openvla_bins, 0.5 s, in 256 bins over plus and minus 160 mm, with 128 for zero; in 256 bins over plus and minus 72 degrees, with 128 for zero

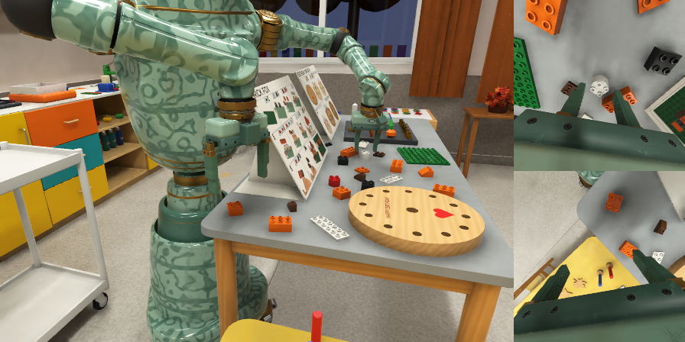R -34 15 660, 1 94 35, 74 -24 63, 110. L 362 -79 1140, 4 84 54, -99 -4 14, 48. Base. Camera 1110, -1 -94 -35

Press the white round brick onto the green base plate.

128 128 128 128 128 128 255 129 140 132 128 128 128 111 128 128 128
